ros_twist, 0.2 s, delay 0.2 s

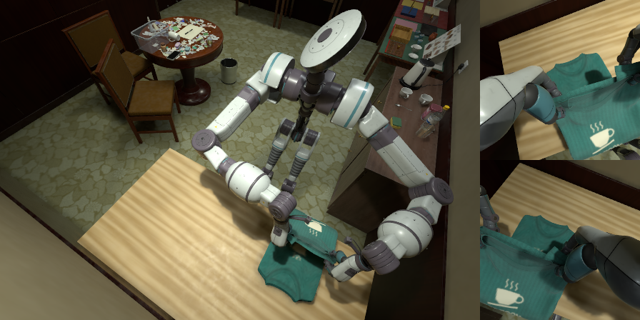R 609 191 1000, -47 26 -84, 87 -1 -49, 1, tips 21 48 152, 29 69 154, 6 69 154. L 607 392 1006, -48 -25 -84, -87 0 50, 6, tips 20 -43 153, 29 -70 154, 6 -69 154. Base. Camera 987 106 2012, -51 -25 -83, -50 87 5

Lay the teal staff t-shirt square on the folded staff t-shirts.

right_twist: {linear: {x: 0.032, y: -0.001, z: -0.024}, angular: {x: 0.00, y: 0.04, z: 0.00}}
right_gripper: {position: 0.000}
right_thumb: {thumb_x: 0.000, thumb_y: 0.000, thumb_z: 0.000}
right_index: {index_x: 0.000, index_y: 0.000, index_z: 0.000}
right_middle: {middle_x: 0.000, middle_y: 0.000, middle_z: 0.000}
left_twist: {linear: {x: 0.037, y: 0.001, z: -0.028}, angular: {x: 0.00, y: 0.04, z: 0.00}}
left_gripper: {position: 0.000}
left_thumb: {thumb_x: 0.000, thumb_y: 0.000, thumb_z: 0.000}
left_index: {index_x: 0.000, index_y: 0.000, index_z: 0.000}
left_middle: {middle_x: 0.000, middle_y: 0.000, middle_z: 0.000}
cmd_vel: {linear: {x: 0.000, y: 0.000}, angular: {z: 0.00}}
